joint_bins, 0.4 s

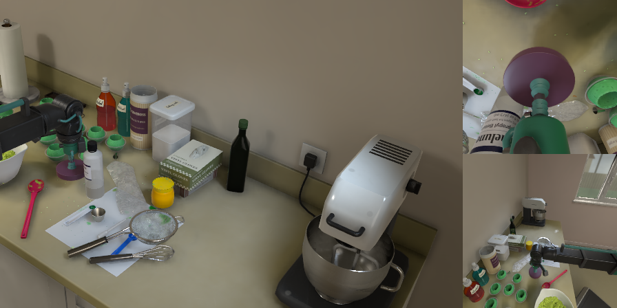R joints -43 89 128 113 0 -89 32, 578 490 62, 0 0 -100, -18 98 0, 0. Torso joints 614. Camera 654 -818 948, 25 81 -54, 97 -23 9

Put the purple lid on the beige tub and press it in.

127 130 130 130 128 127 129 0 128
